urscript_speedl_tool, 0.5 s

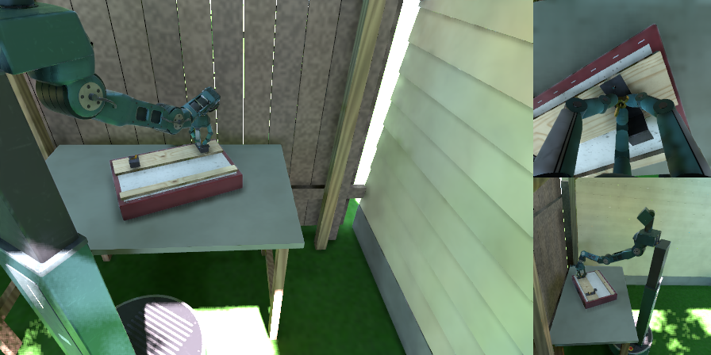R -260 711 1209, 0 100 0, 86 0 -52, 13, tips 0 -16 151, 12 7 151, -12 7 151. Base. Camera 819, 3 59 81, 100 -5 0

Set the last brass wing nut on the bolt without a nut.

speedl(in_tool([0.000, 0.000, 0.003, 0.00, 0.00, 0.09]), a=5)
rq_move(255)
set_thumb([0.000, 0.000, 0.000])
set_index([0.000, 0.000, 0.000])
set_middle([-0.002, 0.000, 0.002])
set_base([0.000, 0.000, 0.000])
